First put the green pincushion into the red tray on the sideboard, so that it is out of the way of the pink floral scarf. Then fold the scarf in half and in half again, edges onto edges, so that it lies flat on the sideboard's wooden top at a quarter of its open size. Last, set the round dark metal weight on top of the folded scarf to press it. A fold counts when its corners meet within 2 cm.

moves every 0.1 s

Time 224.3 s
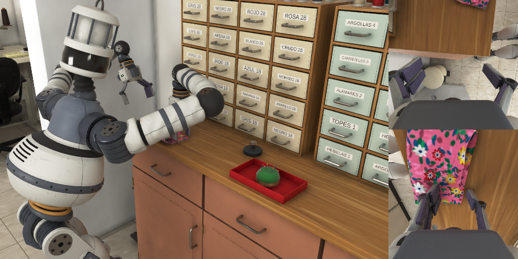C524 R488646573497600498577503564064e513594511 L441634630532591472434500425120e360607643

R496501496
R496502497
R497502498
hold
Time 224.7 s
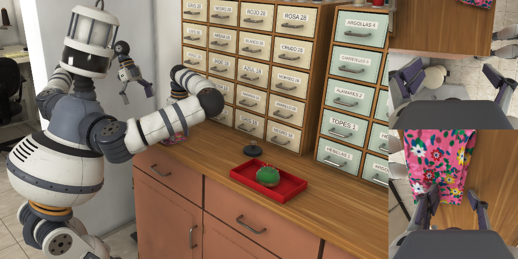C524 R486647572497600498577503564064e513593510 L441634630532591472434500425120e360607643

R499501499
hold
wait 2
R502500502501499498500
R505500504502499497500
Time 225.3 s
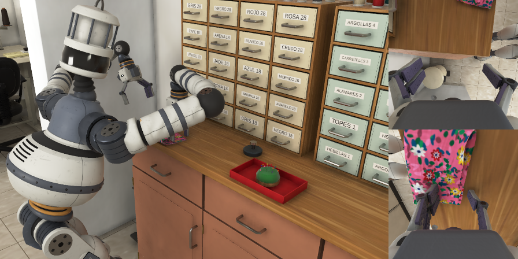C524 R486647572497600498577503564064e513593510 L441634630532591472434500425120e360607643

R507501507
R509501508
R509501509
R510501508
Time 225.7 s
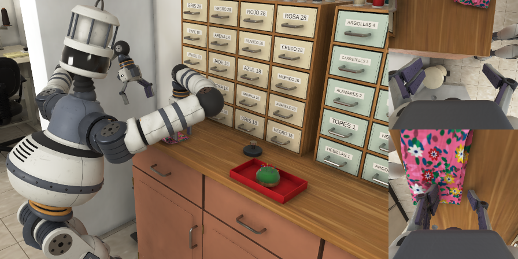C524 R489646574499600499576501565064e513593511 L441634630532591472434500425120e360607643

R510501508
R510501508
R510501509
R510501509
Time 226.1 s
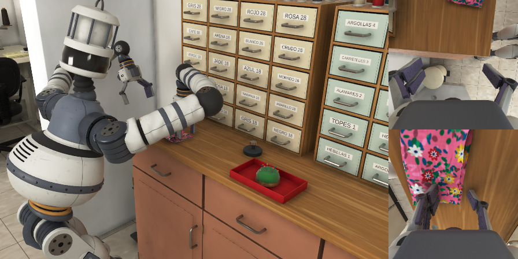C524 R493646577499600499576501565064e512593513 L441634630532591472434500425120e360607643

R510501509
R509501508
R509501508
R508501507
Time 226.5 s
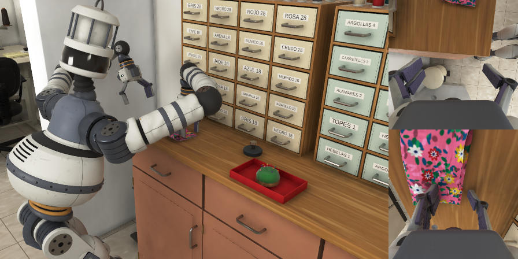C524 R496646581499600499576501565064e512594515 L441634630532591472434500425120e360607643

hold
hold
hold
R501496501
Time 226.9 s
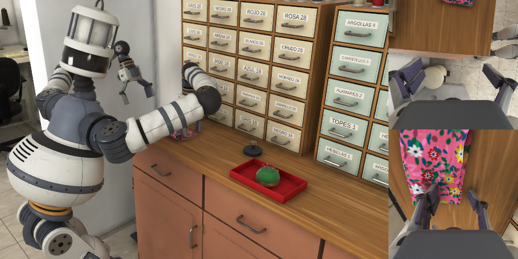C524 R497646582499600499576501565064e512594516 L441634630532591472434500425120e360607643

R501489501
R501482502
R500479503501500499465
R498477507
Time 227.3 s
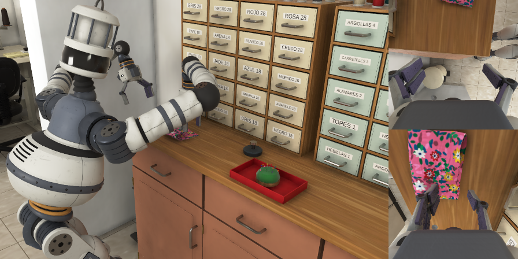C524 R498640583500600500576500565064e510591516 L441634630532591472434500425120e360607643

R495477511501501499460
R494480513500501499460
R495485512500500499460
R497492508500500500468
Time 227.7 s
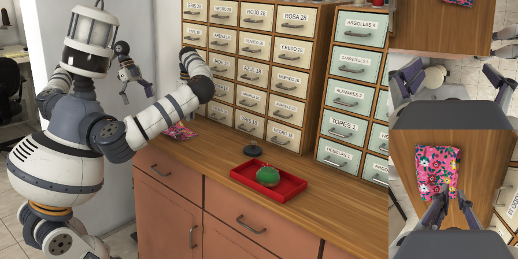C524 R496633587501600500576499564016e506587521 L441634630532591472434500425120e360607643

hold
hold
hold
hold
R495502506e499504506
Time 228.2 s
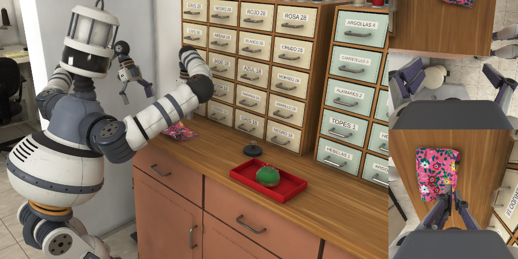C524 R495632588501600501577499564005e506586522 L441634630532591472434500425120e360607643

R489503513
R481505524
R477508530
R478511528500499500500
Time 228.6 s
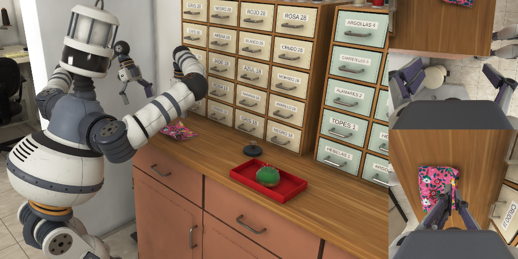C524 R488635597500600500577500564005e502587530 L441634630532591472434500425120e360607643

R484513520
R492515511
R496516506e501510506
R498515504
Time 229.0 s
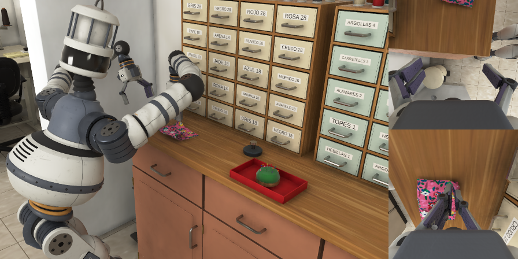C524 R485640601501600500576500565005e499590535 L441634630532591472434500425120e360607643

R498513504
R498512504
R498511504
R499509503
